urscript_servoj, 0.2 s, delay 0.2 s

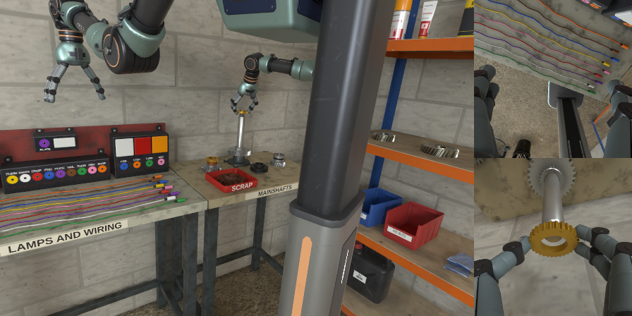R joints 0 46 98 32 -77 -51, 499 -506 260, 34 -21 -92, 52 85 0, 48, tips 0 -33 145, 12 32 146, -12 33 146. L joints 42 -7 73 -5 -115 92, 607 186 339, 0 0 -100, 0 -100 0, 126, tips 0 75 145, 12 -74 147, -12 -74 147. Torso joints 918. Base. Camera -284 598 449, 56 -77 -30, -80 -60 6
servoj([0.0029, 0.8037, 1.7178, 0.5600, -1.3523, -0.8974]) # right
rq_move(157) # right
set_thumb([0.000, -0.033, 0.145]) # right
set_index([0.012, 0.032, 0.146]) # right
set_middle([-0.012, 0.033, 0.146]) # right
servoj([0.7322, -0.1145, 1.2697, -0.0937, -2.0028, 1.6087]) # left
rq_move(0) # left
set_thumb([0.000, 0.075, 0.145]) # left
set_index([0.012, -0.074, 0.147]) # left
set_middle([-0.012, -0.074, 0.147]) # left
set_torso([0.918])
set_base([0.000, 0.000, 0.0000])

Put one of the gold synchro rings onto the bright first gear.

servoj([-0.0011, 0.7362, 1.6493, 0.5023, -1.2927, -0.9387]) # right
rq_move(186) # right
set_thumb([0.000, -0.007, 0.136]) # right
set_index([0.012, 0.012, 0.141]) # right
set_middle([-0.012, 0.011, 0.140]) # right
set_base([0.000, 0.000, 0.0003])
